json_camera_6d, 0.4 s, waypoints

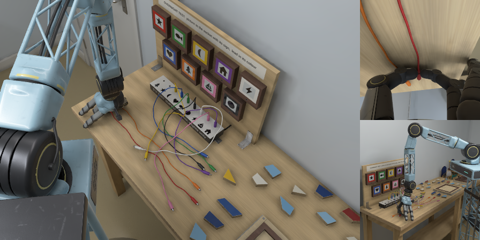R -307 -40 1461, -20 34 92, -89 33 -31, 4, tips 0 -17 157, 30 116 164, 0 10 160, -30 113 167. Base. Camera 1156, 0 -60 -80
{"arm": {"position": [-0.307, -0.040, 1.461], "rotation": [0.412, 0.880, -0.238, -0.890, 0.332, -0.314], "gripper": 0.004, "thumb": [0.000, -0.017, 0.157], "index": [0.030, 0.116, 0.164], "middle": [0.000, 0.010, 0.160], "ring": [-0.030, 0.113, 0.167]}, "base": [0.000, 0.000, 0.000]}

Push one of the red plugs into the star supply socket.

{"arm": {"position": [-0.307, -0.053, 1.445], "rotation": [0.412, 0.880, -0.237, -0.890, 0.332, -0.313], "gripper": 0.000, "thumb": [0.000, -0.013, 0.155], "index": [0.030, 0.102, 0.173], "middle": [0.000, 0.004, 0.157], "ring": [-0.030, 0.107, 0.171]}, "base": [0.000, 0.000, 0.000]}
